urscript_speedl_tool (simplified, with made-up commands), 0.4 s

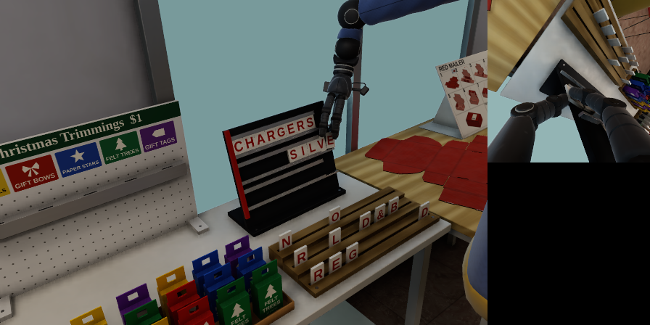R 233 457 1115, -26 89 -37, -31 -44 -84, 23, tips 0 -9 175, 15 9 176, -15 62 178. Camera 627, -4 43 90, 100 9 0

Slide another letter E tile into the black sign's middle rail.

speedl(in_tool([0.000, 0.000, 0.000, 0.00, 0.00, 0.00]), a=5)
rq_move(200)
set_thumb([0.000, -0.027, 0.011])
set_index([0.000, 0.044, 0.002])
set_middle([0.000, 0.000, 0.000])
